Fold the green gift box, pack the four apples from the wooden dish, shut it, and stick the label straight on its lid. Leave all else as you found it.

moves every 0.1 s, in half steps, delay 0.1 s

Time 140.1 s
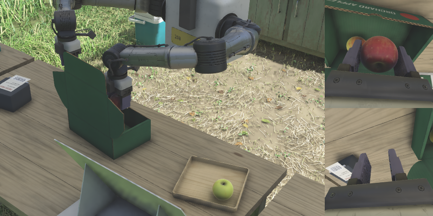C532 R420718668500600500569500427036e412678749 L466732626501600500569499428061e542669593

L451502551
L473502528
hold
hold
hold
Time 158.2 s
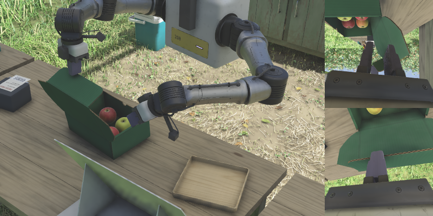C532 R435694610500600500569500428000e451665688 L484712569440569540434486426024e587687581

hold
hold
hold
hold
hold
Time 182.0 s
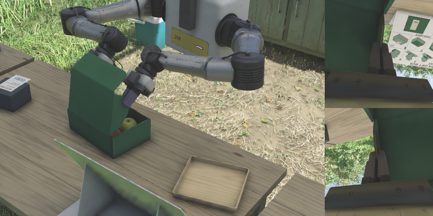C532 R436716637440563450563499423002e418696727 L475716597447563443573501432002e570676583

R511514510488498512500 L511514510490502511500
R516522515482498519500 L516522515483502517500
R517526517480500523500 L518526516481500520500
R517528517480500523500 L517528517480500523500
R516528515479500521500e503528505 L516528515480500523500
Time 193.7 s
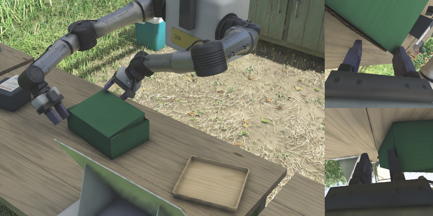C532 R418747620559571462554500584032e428705710 L460738650433574506426433506060e541671592

L500512500
L498524501
L498530501
L500528500
L502524499
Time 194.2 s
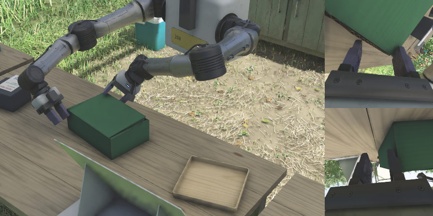C532 R418747620559571462554500584032e428705710 L460743650433574506426433506060e540674592

L502520499
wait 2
L500504500499500498500
hold
R498494501 L502500499498502496500
R492468506495502509500 L514482502496508491500
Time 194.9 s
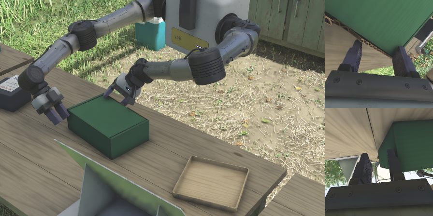C532 R418747620559571462554500584032e428705710 L460745650433574506426433506061e540677592

R484436512491506519500 L529460504492516484500e506412517
R474418525488510527500e449442575 L533434496490522478500
R468418539486510531500e449438585 L533422480489524476476
R464434556485510534500 L526424461488524475500e541382532
R465454571487510533500 L518438450488524475500e546436509
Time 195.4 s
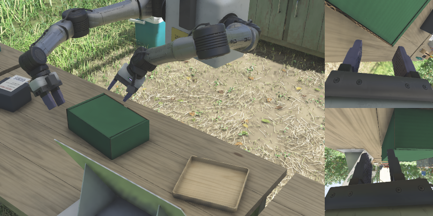C532 R413732624544577453557516580032e419695724 L466734649445583509420444521060e544655597

R463474588486510531500 L507456435488526475500e539480493
R461486595486508531500 L499472421489526476500
R459496601486508531500 L494484410489526476500
R459498601487510530500 L492494407488526475500
R459500601487510530500 L492496407488526475500
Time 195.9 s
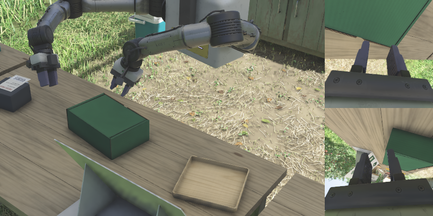C532 R403725646516579440555543572032e411688754 L468724631466593510417465544036e552649595

R459500601487508530500e507496616 L489496406486526475500e484516499
R459500601487508530500e515496612 L489496406486526475500
R459498601486510531500 L488496408487526477500
R456502600486510531500 L490496416490522478500
R452506597486510531500 L493496428490518483500
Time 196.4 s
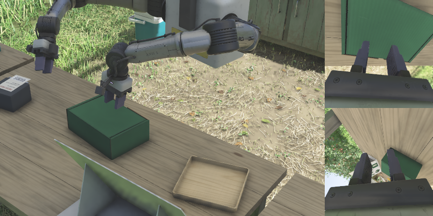C532 R393725672490572431546565561032e414688784 L465723607489599505424488564036e549655594

R445514591486510531500 L495498447491514486500
R438522584486510531500 L497498464493510490500
R439526568488508527500 L497500484
R443526553489508525500
R457522535493506519500 L501500497500500500500
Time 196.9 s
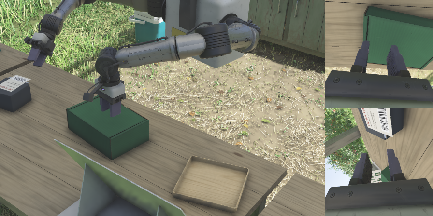C532 R379728695466557425531582548032e422692806 L464722595500600500432500573036e544658595

R469516523494504511500
R483508510498502505500
hold
R500500500
hold
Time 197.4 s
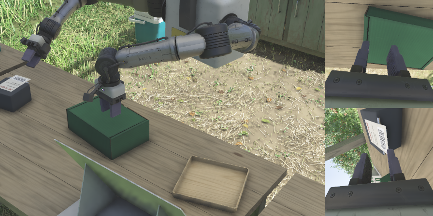C532 R372732700459550424524586544032e423694809 L464722594500600500432500573036e544658595

R500502500498500501496
R496516495495500503500
R493534490493500503500
R488548479492500506500 L500500500
R483548468490500507500
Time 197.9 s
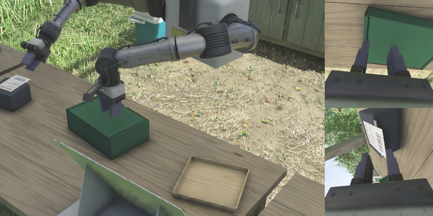C532 R371736699458547422522588541028e423695808 L464722595500600500432500573036e544658595

R481532463
R482510466496502502500e484508466
R484496474e487498473
R488494484500500500500
R494498492
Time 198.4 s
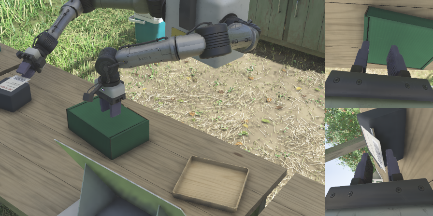C532 R366741691456542421520591537028e420700800 L464722594500600500432500573036e544658595

R498498496
hold
R500500500500500500472
hold
hold
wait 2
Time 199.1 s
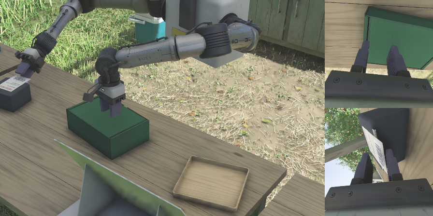C532 R366741690457542420520591537023e419700799 L464722595500600500432500573036e544658595

hold
hold
hold
R502508504
R502500504
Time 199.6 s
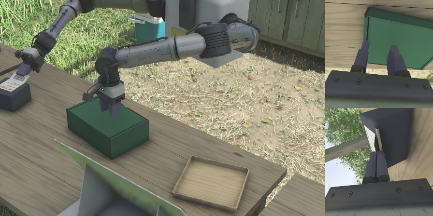C532 R366740690457541420520591536000e419700799 L464722594500600500431500573036e544658595

R502486504
R503462503
R506440504
R512420497500504500500
R525412486500508500500
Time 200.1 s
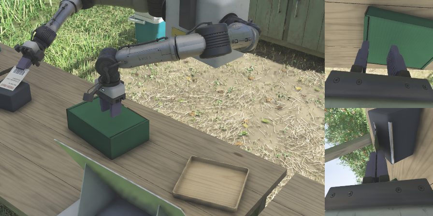C532 R367731691456542421520591537000e419696800 L464722595500600500432500573036e544658595

R552432469500510500500
R576460456500510500500
R590484447500508500500
R592492446500508500500
R591498445500508500500
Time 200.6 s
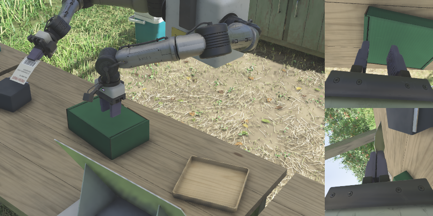C532 R383719681450542424523591536000e418694798 L464722595500600500431500573036e544658595

R591498445500508500500e480512439
R593498444500506500500e481512430
R593498444500506500500e481512425 L500500500
R593500444500508500500e483514411
R591498445500508500500
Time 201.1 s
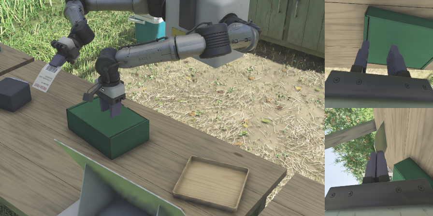C532 R407718667445542428525591534000e413698782 L464722595500600500432500573036e544658595

R591498445500508500500
R592500446500508500500
R593500444500508500500
R593500444500508500500e511508380
R589500439500508500500
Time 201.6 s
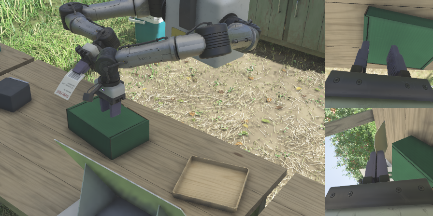C532 R430718653440542432528591532000e412703755 L464722595500600500432500573036e544658595

R585502436500508500500
R580504430500506500500
R576506427500506500500
R565506430500506500500e548504398
R554506440500506500500e544500418
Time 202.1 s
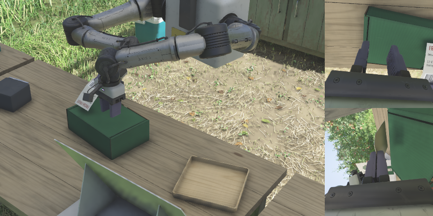C532 R451719635436542436530591530000e420705724 L464722595500600500432500573036e544658595

R537504456500504500500
R525504473
R514502487500502500500
R505500496
hold
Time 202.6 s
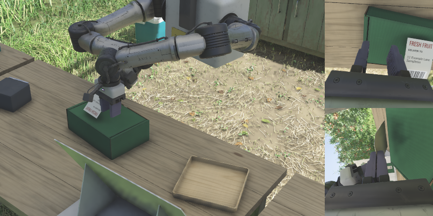C532 R459720627433542438531591529000e428706710 L464722595500600500432500573036e544658595

hold
hold
hold
R500518504500502500500 L484506518e483498510
R502536508500504500500 L470512540e467498520
R507544515 L452518564e449502528
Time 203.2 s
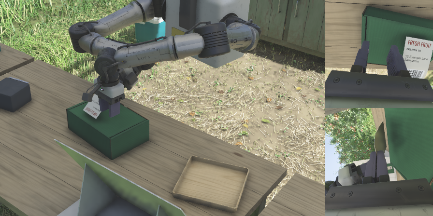C532 R459722627433542439531591529000e428707710 L462723597500600500431500573036e543658596

R514542516 L446524574e442510531
R516542515 L446540574e438518533
R515544513 L452556564
R510540508 L467556548
R507534506 L478548532
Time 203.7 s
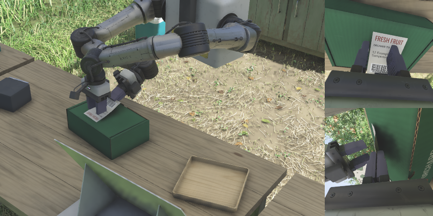C532 R462733631432542439531591528000e430713710 L450732614500600500432500573036e528661604

R503520503 L489542514
R503506501500500500513 L497542503
R503498501 L502528499e496506502
R503494501 Le497498503
R503492503
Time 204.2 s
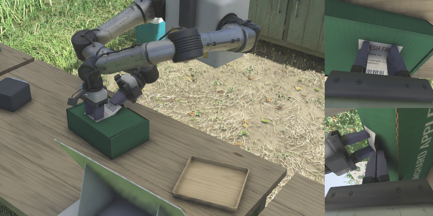C532 R462737631432542440531591529000e430716711 L448740617500600500431500573036e524666605

R506492504
R515494517
R520490533500500500540 L503512503
R500482553505500496540e479488525 L514496511
R473470565507500492538 L525482521
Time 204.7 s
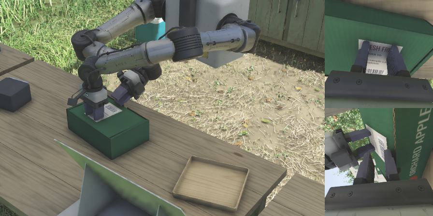C532 R465735636433542439531591528027e430716711 L448740617500600500431500573036e524666606

R450464572508500490500 L532482531
R439464568510500489500 L532498531
R435462565510500489500 L523520520500502500500
R437464564510502489500 L510530508
R444468559509502491500 L501524502
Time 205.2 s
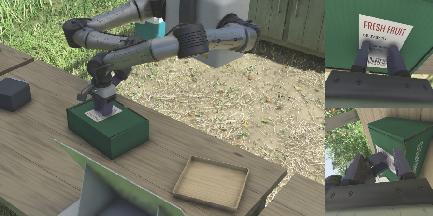C532 R452725653437553443540585536054e419711729 L455740623500600500432500573036e528662604

R452474549507500492500e476470571 L501512502
R466480536506500493500 L512496512
R477486526505500496500 L524480522e513474500
R491494513 L534480531
L536496530
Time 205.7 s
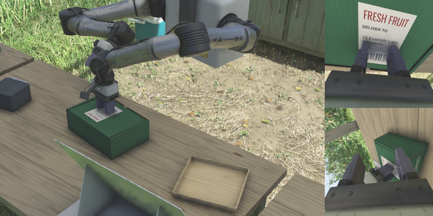C532 R442720663441560447545580540060e413705745 L457738626500600500432500573036e529660603

L523520520
R500500500 L509530509
L499524503
L500510500
L501492502
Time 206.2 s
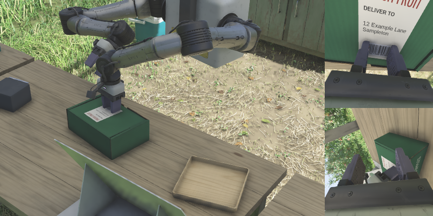C532 R442720663440560446545580540060e413704746 L461740629500600499432500573036e530659603

L504466498502500499540e510478502
L513432485500500500540e530460497
L524412467500500500540e550452490
L541416450500500500540e567462478
L555430437500500500540e578468473
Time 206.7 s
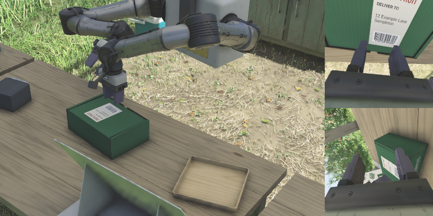C532 R442720663440560447544580540060e413704746 L465727625500600500432500573049e536653602

L561444428500500500540e583478470
L563450427502500499532e584484472
L557456432
L548464442499500498500
L534474460
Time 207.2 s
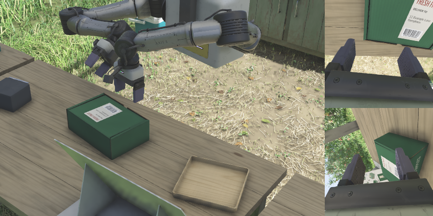C532 R442720663440560446545580540060e413704746 L480713608499600501432499573088e557647595

L523482474
L511490486
hold
hold
hold
